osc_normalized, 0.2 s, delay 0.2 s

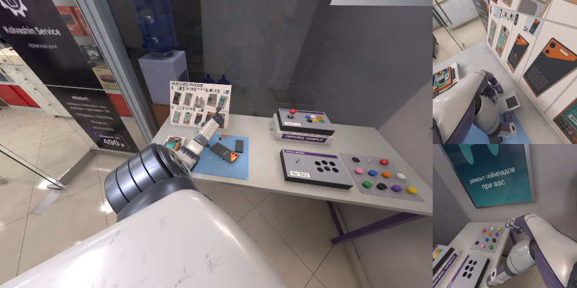R 529 -134 417, 58 58 -57, 73 -68 7, 96, tips 15 -12 123, 21 106 124, 4 106 125, -13 107 122, -28 104 102. L 438 744 10, 26 21 -94, 62 -79 0, 24, tips 16 -20 106, 16 -74 108, 6 -44 74, -10 -40 66, -21 -39 60. Base. Head 57 46. Camera 93 68 672, 37 58 -72, 84 -54 0

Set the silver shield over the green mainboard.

[0.000, 0.000, 0.000, 0.000, 0.000, 0.000, -1.00, 0.000, 0.000, 0.000, 0.000, 0.000, 0.000, 0.000, 0.000, 0.000, 0.000, 0.000, 0.000, 0.000, 0.000, 0.000, -0.002, 0.001, -0.004, 0.000, 0.000, 0.000, 0.50, 0.000, 0.000, 0.000, 0.000, 0.000, 0.000, 0.000, 0.000, 0.000, 0.000, 0.000, 0.000, 0.000, 0.000, 0.000, 0.000, 0.000, 0.000, 0.000, 0.000]
